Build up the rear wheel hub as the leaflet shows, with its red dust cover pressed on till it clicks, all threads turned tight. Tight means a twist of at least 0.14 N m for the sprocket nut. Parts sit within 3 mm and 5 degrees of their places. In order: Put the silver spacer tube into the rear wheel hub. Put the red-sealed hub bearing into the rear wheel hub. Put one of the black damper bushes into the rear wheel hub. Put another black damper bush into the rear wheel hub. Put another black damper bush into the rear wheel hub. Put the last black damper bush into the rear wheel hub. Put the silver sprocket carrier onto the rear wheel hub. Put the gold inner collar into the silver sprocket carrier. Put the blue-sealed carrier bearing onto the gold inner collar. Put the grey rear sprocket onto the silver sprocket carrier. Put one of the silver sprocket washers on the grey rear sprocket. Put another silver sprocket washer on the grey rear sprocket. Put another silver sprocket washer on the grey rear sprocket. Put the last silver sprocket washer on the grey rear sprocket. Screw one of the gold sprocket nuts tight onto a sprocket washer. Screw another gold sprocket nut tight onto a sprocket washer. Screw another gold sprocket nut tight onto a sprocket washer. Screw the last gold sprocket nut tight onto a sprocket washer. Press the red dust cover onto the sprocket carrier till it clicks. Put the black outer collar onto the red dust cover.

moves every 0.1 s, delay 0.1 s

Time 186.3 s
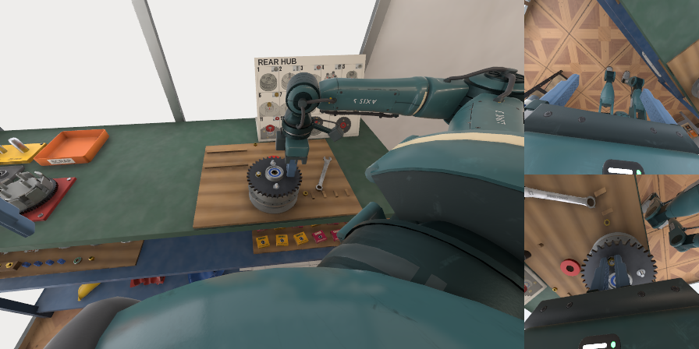C547 R517598343500600500475500403012e590540327 L408561271500600500579501561110e373524208 E462547

R500500500500556500500
R500500500500556500500
R500500500500555500500
R500500500500555500500
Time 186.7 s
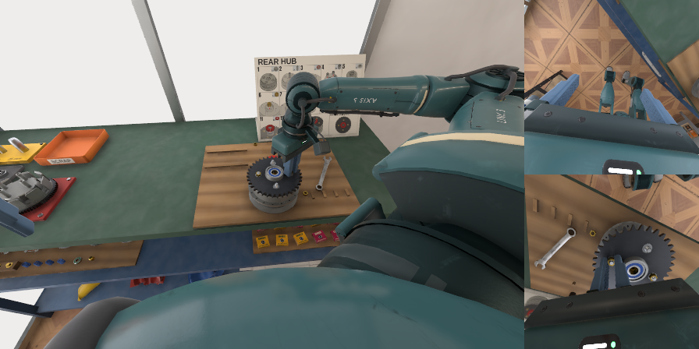C547 R517598343500600500412500452012e590540327 L408561271500600500579501561110e373524208 E462547

R500500500500555500500
R500500500500556500500
R500500500500556500500
R500500500500556500500
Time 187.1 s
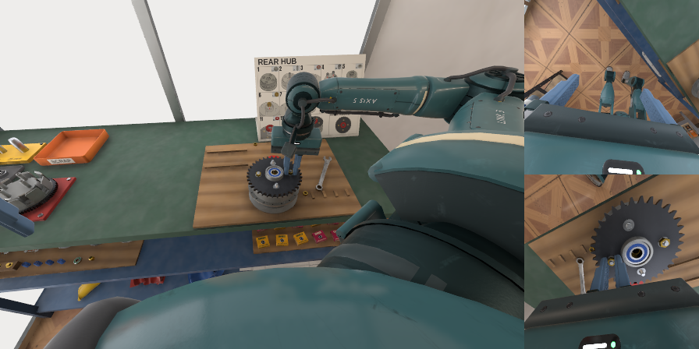C547 R518598343500600500405500530012e590540327 L408561271500600500579501561110e373524209 E462547

R500500500500554500500
R500500500500551500500
R500500500500534500500e500496500 Le500500500
hold
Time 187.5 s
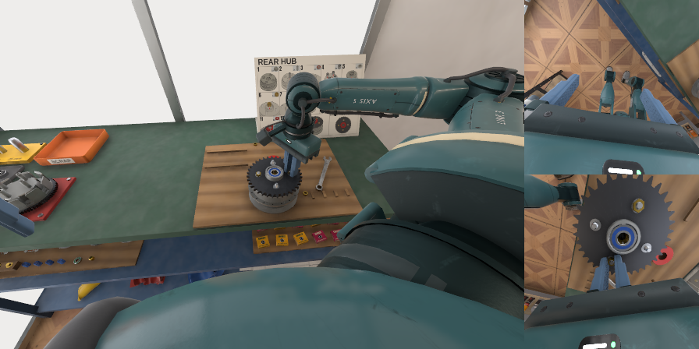C547 R518598343500600500444500583012e590540327 L408561271500600500579501561110e373524209 E462547

hold
hold
R500500500500500500510
R500500500500500500506
hold
